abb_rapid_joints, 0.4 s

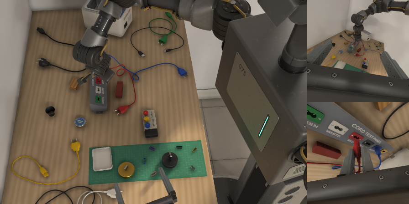R joints 84 51 -122 94 -77 -23 -78, 434 -538 89, -7 -46 -88, 59 -73 34, 16. L joints 36 40 -32 120 -46 17 -117, 450 67 366, 4 -100 -7, -100 -4 2, 110. Torso joints 889. Camera 540 442 1263, -18 -55 -82, -95 31 0
T_ROB_R: MoveAbsJ [84.4,51.2,-121.8,93.7,-77.1,-22.6,-78.0], vmax, fine, tool0;
T_ROB_R: g_MoveTo 15.7;
T_ROB_L: MoveAbsJ [35.7,40.3,-32.3,119.9,-46.3,17.1,-116.9], vmax, fine, tool0;
T_ROB_L: g_MoveTo 110.0;
Set_torso [888.7];

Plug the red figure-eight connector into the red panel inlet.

T_ROB_R: MoveAbsJ [82.9,49.9,-122.3,90.8,-75.6,-23.1,-80.5], vmax, fine, tool0;
T_ROB_R: g_MoveTo 0.0;
